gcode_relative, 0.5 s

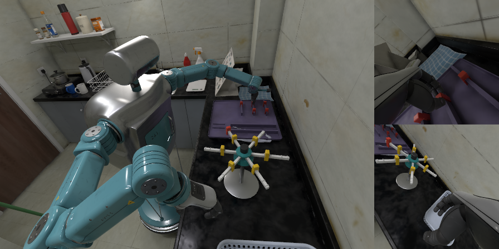R 489 -309 312, -24 -9 -97, 84 47 -26, 52, tips 15 14 124, 21 80 125, 4 80 125. L 493 646 53, 1 -1 -100, 23 -97 1, 10, tips 15 -34 124, 24 -59 126, 7 -60 125. Base. Camera 620 -475 766, -42 66 -62, 89 44 -14

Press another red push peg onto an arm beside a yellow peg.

T1 G91 G1 X0.0 Y0.0 Z0.0 A0.0 B0.0 C0.0 S51.9
T2 G91 G1 X0.1 Y-0.1 Z7.6 A0.0 B0.0 C0.0 S0.0
T2 M100 (middle) -0.8 0.9 -0.3
